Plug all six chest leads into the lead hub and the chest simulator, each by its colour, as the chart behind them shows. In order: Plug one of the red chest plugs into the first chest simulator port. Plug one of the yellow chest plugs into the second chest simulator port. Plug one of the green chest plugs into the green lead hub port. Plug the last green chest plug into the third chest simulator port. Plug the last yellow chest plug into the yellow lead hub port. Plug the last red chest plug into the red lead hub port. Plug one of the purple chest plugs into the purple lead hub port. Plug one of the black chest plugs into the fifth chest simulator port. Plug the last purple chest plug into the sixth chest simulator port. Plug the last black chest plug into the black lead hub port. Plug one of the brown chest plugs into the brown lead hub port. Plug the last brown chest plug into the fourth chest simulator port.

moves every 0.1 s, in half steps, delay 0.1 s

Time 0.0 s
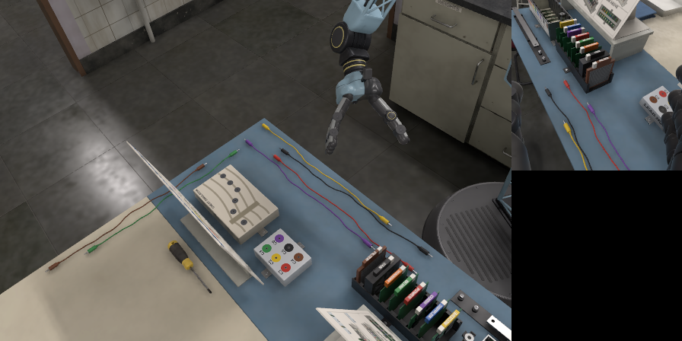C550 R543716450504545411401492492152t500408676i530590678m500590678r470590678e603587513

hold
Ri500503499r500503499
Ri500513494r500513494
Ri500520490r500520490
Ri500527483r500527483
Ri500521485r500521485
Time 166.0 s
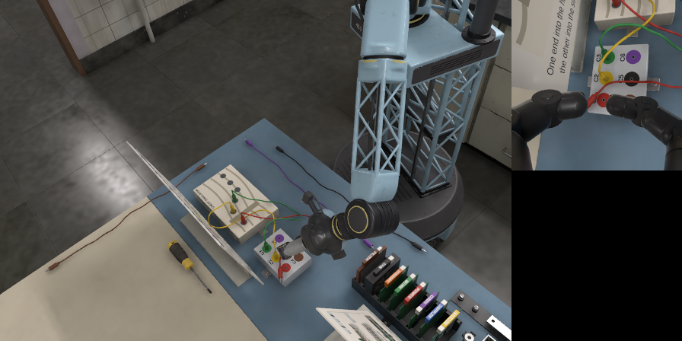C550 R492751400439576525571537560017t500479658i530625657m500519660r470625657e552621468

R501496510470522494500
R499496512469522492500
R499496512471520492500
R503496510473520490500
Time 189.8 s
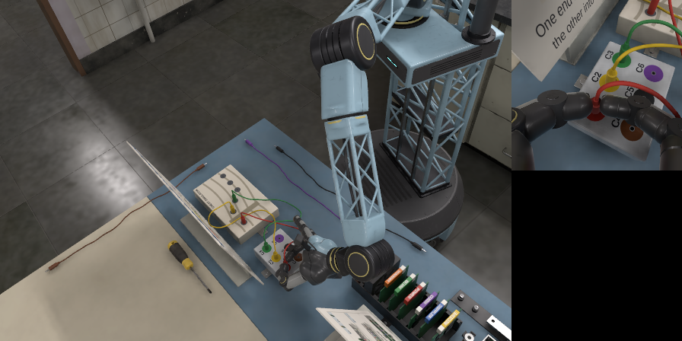C550 R485772398429561535544500590005t500484657i530620661m500513659r470620661e529655464

Ri500492506r500492506
Ri500492506m500480488r500492506
Ri500492505r500492505
Ri500493505r500492505
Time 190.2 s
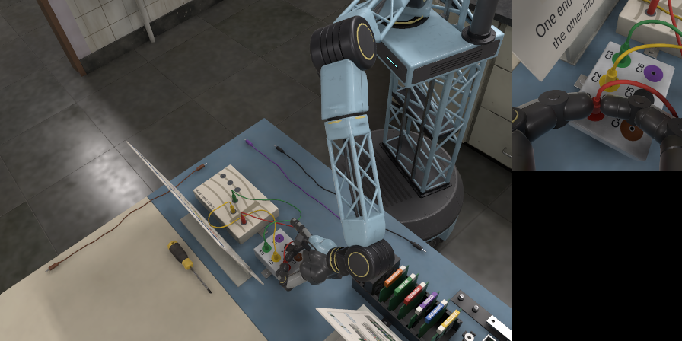C550 R485772398429561535544500590005t500485657i530611668m500513659r470611668e529655464

hold
Ri500496502r500494503
Ri500501499
R500500500i500502499r500495502
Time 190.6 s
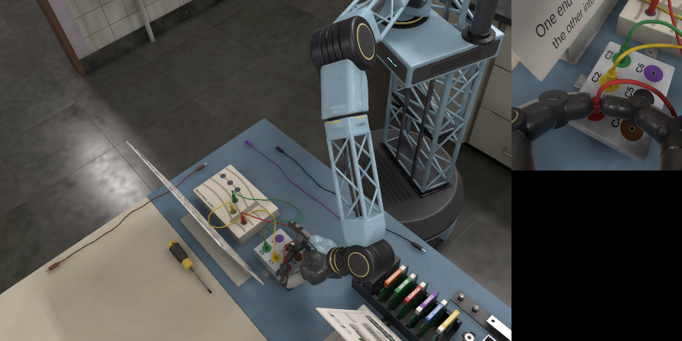C550 R485772398429561535544500590005t500485657i530604673m500513659r470602673e529655464

R500506500i500498501r500495502
R500512500i500498501r500495502
R500516500
R500518502i500499500
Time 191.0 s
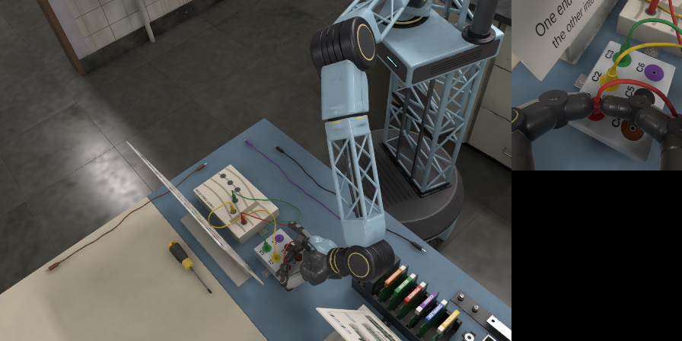C550 R485772398429561535544500590005t500485657i530603673m500513659r470596675e529656464

R500522502i500498501
R500524502i500497502r500499501
Ri500496502
R502516500i500498501
